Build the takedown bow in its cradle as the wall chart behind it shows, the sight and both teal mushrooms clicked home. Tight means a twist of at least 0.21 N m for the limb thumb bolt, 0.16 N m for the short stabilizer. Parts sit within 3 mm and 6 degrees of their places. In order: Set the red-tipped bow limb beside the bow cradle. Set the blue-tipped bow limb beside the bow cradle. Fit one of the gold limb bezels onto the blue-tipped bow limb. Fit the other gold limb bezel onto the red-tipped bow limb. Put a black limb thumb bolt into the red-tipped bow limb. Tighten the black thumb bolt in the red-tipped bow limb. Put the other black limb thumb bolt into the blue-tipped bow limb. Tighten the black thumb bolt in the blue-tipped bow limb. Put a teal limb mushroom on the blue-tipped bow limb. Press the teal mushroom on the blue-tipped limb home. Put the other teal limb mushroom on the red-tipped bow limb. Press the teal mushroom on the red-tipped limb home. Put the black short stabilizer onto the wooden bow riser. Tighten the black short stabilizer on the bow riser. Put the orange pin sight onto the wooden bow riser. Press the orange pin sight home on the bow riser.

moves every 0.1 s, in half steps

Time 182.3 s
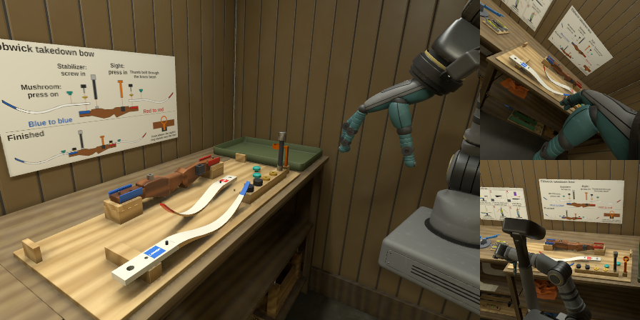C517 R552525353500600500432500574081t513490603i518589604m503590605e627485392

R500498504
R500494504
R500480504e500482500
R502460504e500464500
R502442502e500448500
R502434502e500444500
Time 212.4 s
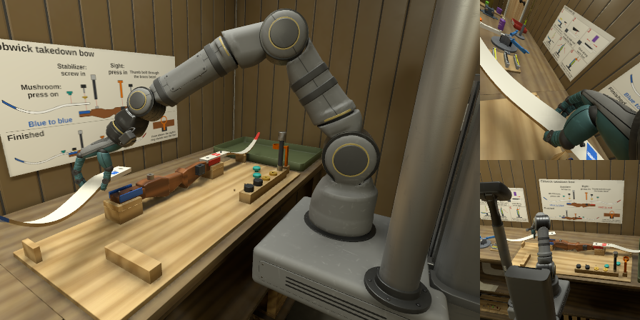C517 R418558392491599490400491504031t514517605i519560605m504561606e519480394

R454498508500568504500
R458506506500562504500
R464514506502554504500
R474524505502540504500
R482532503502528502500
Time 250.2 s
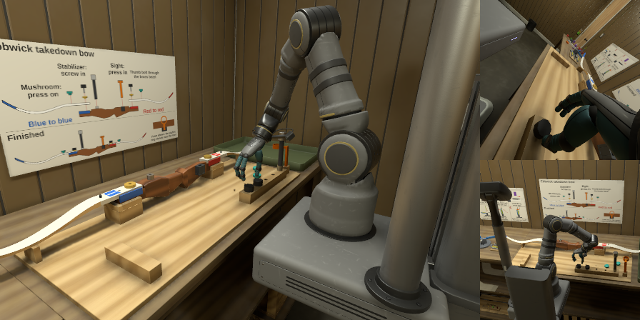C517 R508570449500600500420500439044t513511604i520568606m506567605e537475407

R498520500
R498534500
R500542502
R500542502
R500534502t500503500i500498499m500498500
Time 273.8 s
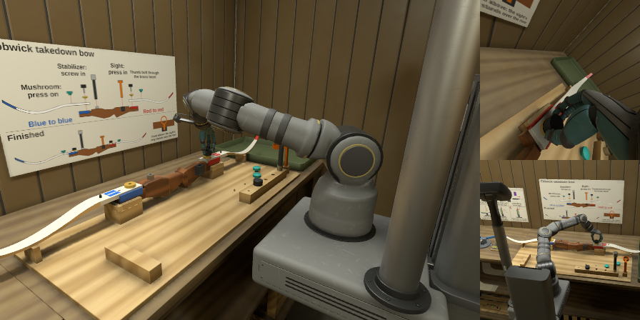C517 R469565497499600499545502589024t513520605i520556605m504557606e495516401

R502502500502618496500t501502500i500499500m500499500
R504502498500584498500t502500500i500502500m500501500
R502502498500528498500t502499500i500502500m499501500
R502502498498474498500t502499500i500503500m500502500e486496457
R500502498498420498500t502498500i500503500m500502500
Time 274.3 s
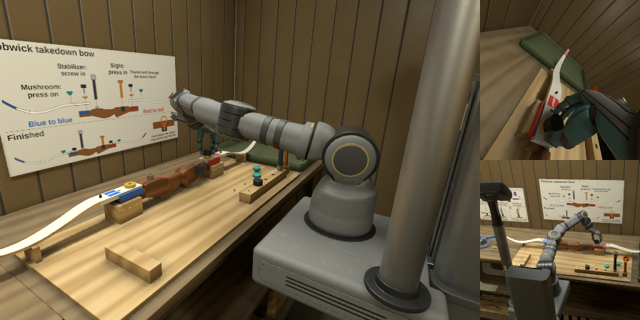C517 R469566497500600500572500569030t513517605i521559605m504559606e497524414

R502500498500384500500t501497500i500504500m500504500
R504498498500364500500t500498500i500502500m501503499
R506502496502354500500t499500500e525384441
R506504498502352498500
R506506500502352498500i499500500
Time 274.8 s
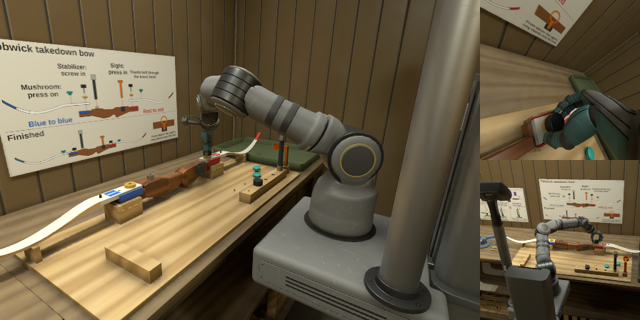C517 R469566497500600498486502599034t513516605i521562605m505563605e498506398

R506502500502352498500m500499500
R502496500504352500500
R498490502504350502500e592468611
R496488502502350504500e564514610
R498490502500348504500e540554612
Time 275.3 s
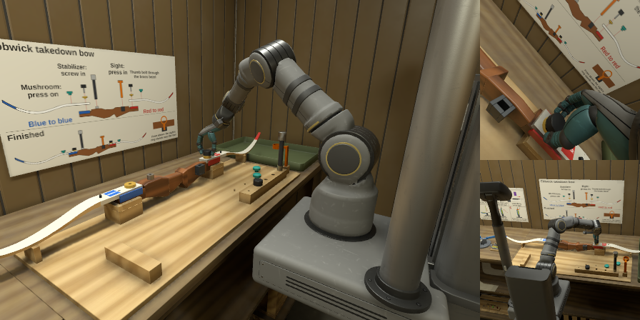C517 R469566496502600500408501540034t513516605i520562605m505562605e517491417

R502496502500352504500t500504500i500497500m500497500e528584614
R506500502498370502500t500506500i500495500m500495500
R506502502498394502500t500503500i500495500m500495500
R506502500498432500500t499500500i500495500m500495500
Ri500494500m501500500
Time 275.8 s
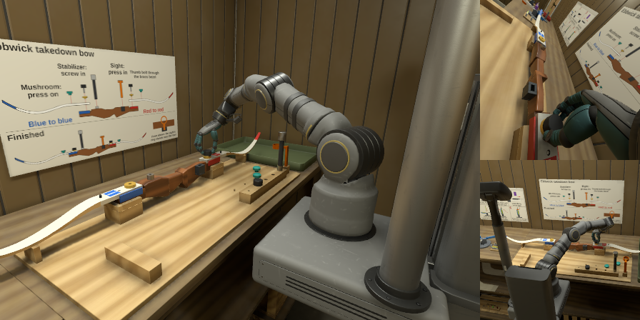C517 R469565497499600501406500465028t515517605i520557606m505557606e522508436

Rt498508498i500497499m500497499
Rt500519495i499493498m500493497
Rt502528491i498489496m499488495
Rt503528490i498486495m499486494
R502502500500514500500
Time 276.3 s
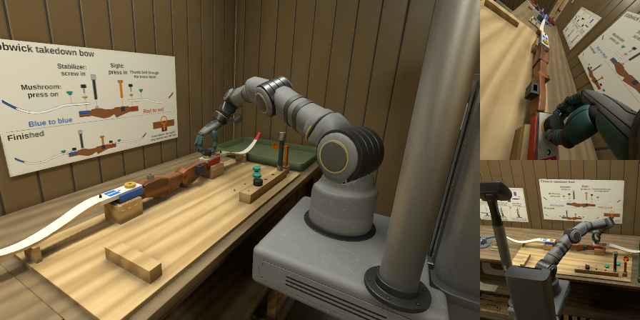C517 R469566497500600500407500463024t513521604i520557605m504558605e522510437

R502500500500538500500
R502500500500572500500
R500500500500606498500
R500500500500630498500t503524492i499487496m501487495e479406399
R502502500500644498500t502519495i499490498m501490497
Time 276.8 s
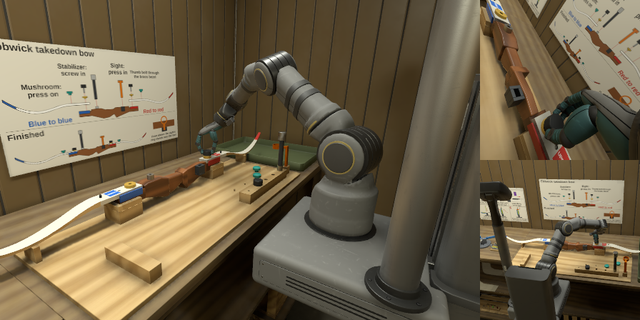C517 R469566497501600500402501521024t514520604i520557605m505557605e520496426

R502502500500648500500t502520494i498489497
R504504498500648500500t503523492i498488496m499488495e434490388
R504506500500648500500t503525491i498486495m499486494
R502504502500648500500t503526490i498485495
R500500502502648498500t502525491
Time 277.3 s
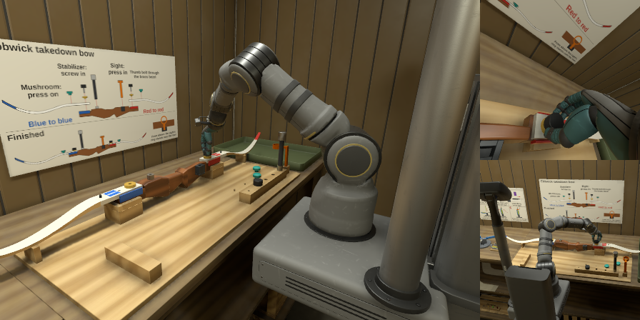C517 R470566497499600498468502595024t516521604i520558605m505557605e507495404

R498500502504648498500
R498500500504650496500
R498500502502650496500
R500500500502638496500t501514496i499493498m500493498
R502502500500616496500t501500500i500501500m500499500
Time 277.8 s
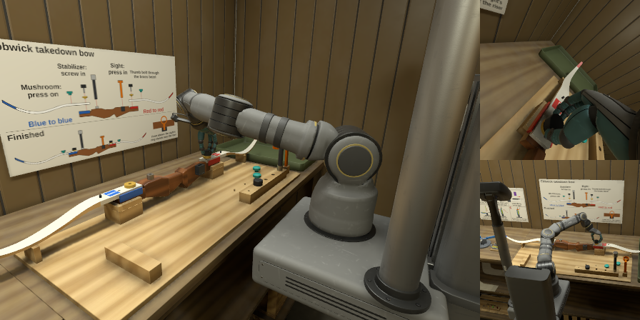C517 R469566497499600500562501578025t514520604i520557605m504557605e495520405

R504502498500578496500t502499500m500501500
R504502498500522498500t502499500i500502500m500501500
R502502498500468498500t502499500i500502500m500502499e478494453
R502500496500416500500t501498500i500503500m500502500
R502500498500382500500t500498500m500503500
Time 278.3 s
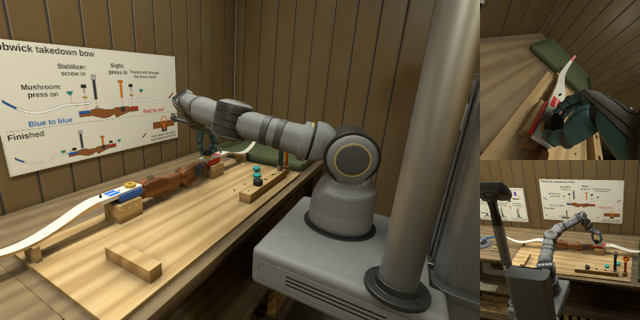C517 R469566497499600500560501580031t516517605i520561605m504561605e495522409

R504498498500362500500
R506502498502354498500t500498500e533378452
R506504500502352498500t498499500
R506506500502352498500t498500500m501500500
R504500500502352500500t497501500e615386594
